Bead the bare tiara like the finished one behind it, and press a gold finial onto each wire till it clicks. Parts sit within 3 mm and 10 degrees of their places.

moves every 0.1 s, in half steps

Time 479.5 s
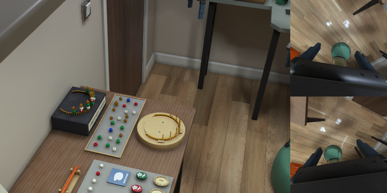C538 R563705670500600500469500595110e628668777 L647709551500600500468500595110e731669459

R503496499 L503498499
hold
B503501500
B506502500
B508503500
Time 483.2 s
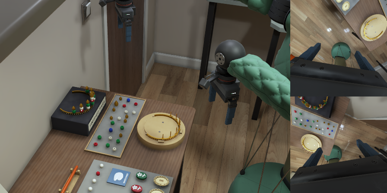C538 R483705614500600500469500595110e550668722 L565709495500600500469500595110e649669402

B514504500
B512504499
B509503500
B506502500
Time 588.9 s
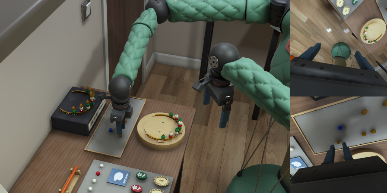C538 R482776543500600501527499596025e522698662 L561709492500600500469500595110e644669399

hold
R501498503
R499506502
R498520504
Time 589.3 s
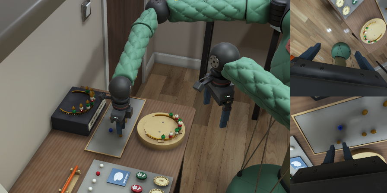C538 R482776543500600500527500596025e522698662 L561709492500600500469500595110e644669399

R500532504
R502534505
R501526503
R502510501
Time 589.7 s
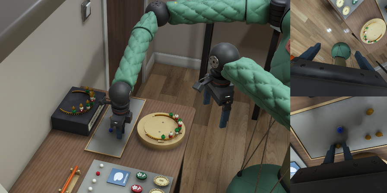C538 R482783544500600501527499596025e522702661 L561709492500600500469500595110e644669399

hold
R502496501498500499475
hold
hold
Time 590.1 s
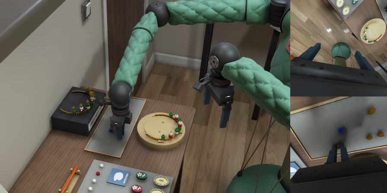C538 R482783543500600500527500596012e522702661 L561709492500600500469500595110e644669399

hold
R505494504
R514480508
R526464515
R547450523
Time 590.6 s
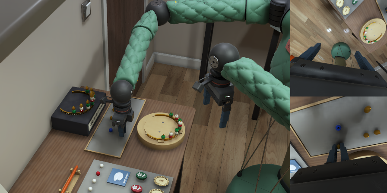C538 R485780545500600500527500596012e522701664 L561709492500600500469500595110e644669399

R566444533e504474534
R580448537500500500500
R585454541
R589460541
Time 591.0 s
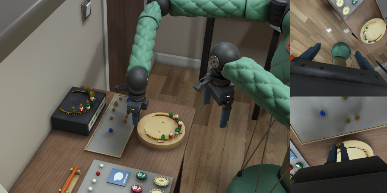C538 R500770552499600500527500596012e524695675 L561709492500600500469500595110e644669399

R589462541
R590470543
R592474544
R593484542e512494535
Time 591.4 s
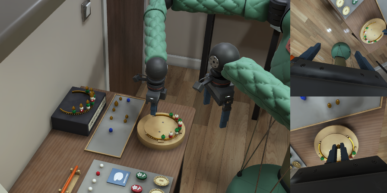C538 R518764560499600500527500596012e527693685 L561709492500600500469500595110e644669399

R591492541
R573502534
R554506526
R529506514
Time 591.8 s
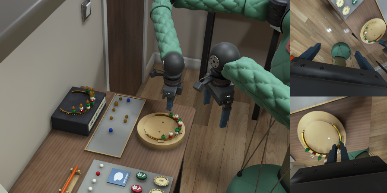C538 R533764567500600500527500596012e530692692 L561708492500600500469500595110e644669399

hold
hold
hold
R502508501
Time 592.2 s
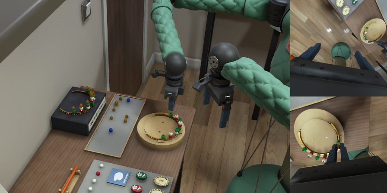C538 R534765567500600500527500596012e530693692 L561709492500600500469500595110e644669399

R504518500
R504522500
R502518501
R501516503
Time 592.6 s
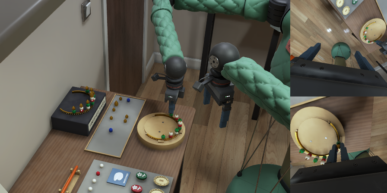C538 R534769567500600500527500596012e530695692 L561709492500600500469500595110e644669399

R501516503
R502516501
R502520501
hold
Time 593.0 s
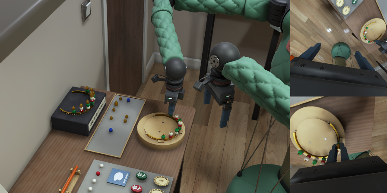C538 R534770567500600500527500596013e530696691 L561708492500600500469500595110e644669399

hold
hold
hold
R502506501
R502498501
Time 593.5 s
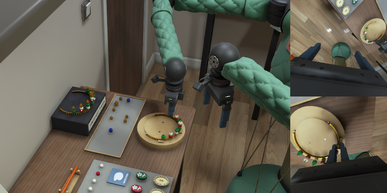C538 R534771567500600500527500596012e530697691 L561709492500600500469500595110e644669399

R501494503
R501490503
R501488503
hold
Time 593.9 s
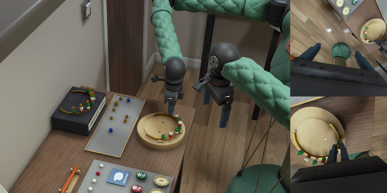C538 R534770567500600500527500596012e530696691 L561709492500600500469500595110e644669399

hold
hold
R502502501
R504506502500500500512
hold
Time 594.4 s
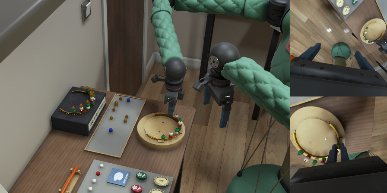C538 R534771567500600500527500596020e530696691 L561709492500600500469500595110e644669399

hold
hold
R502494501
R502470501
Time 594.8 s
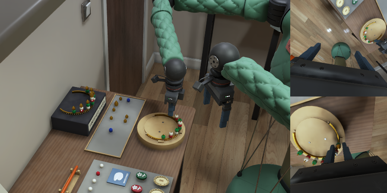C538 R534770567500600500527500596024e530696691 L561709492500600500469500595110e644669399

R495448502e497474497
R462454504e498476499
R427476505e498484499
R399500509
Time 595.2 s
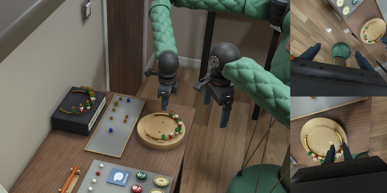C538 R525763567500600500527500596024e530692692 L561709492500600500469500595110e644669399

R387510508
R382518508
R387520508
R389522509
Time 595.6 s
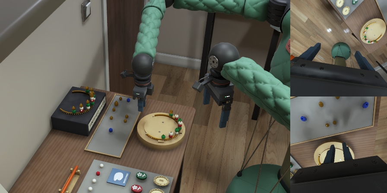C538 R500767569501600500527500596024e529693691 L561709492500600500469500595110e644669399

R389524509e489510469
R391528507
R394528506
R409528506
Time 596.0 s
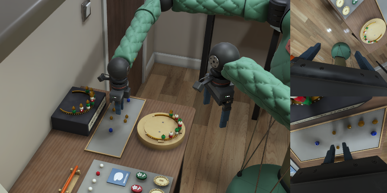C538 R477773570501600500527500596024e527695685 L561709492500600500469500595110e644669399

R435522506
R465512505
R488502502
hold
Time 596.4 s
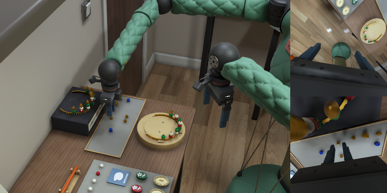C538 R471776571501600500527500596024e527696682 L561709492500600500469500595110e644669399

hold
hold
hold
R502512501
R502526501
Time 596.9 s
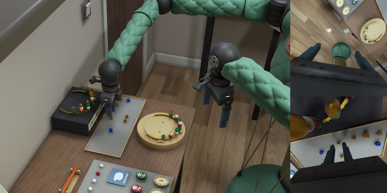C538 R471776570500600500527500596024e527697682 L561709492500600500469500595110e644669399

R502534501
R502530501
R502518501
hold
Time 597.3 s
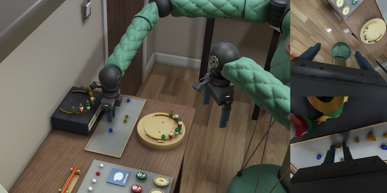C538 R471783570500600500527500596024e527700681 L561709492500600500469500595110e644669399

hold
R504496502499500502476
hold
R501498503
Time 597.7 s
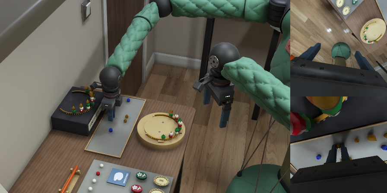C538 R471783570500600500527500596014e527700681 L561709492500600500469500595110e644669399

hold
R504494502
R522480498500504500500
R545464495500508500500
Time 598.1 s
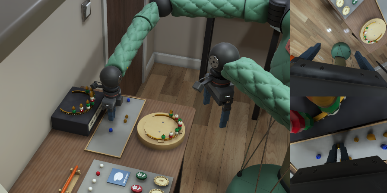C538 R472782570500600500528500596012e527700682 L561709492500600500469500595110e644669399

R573452491500512500500
R595446489501516498500e503478514
R609446488501518498500
R609450488499516497500
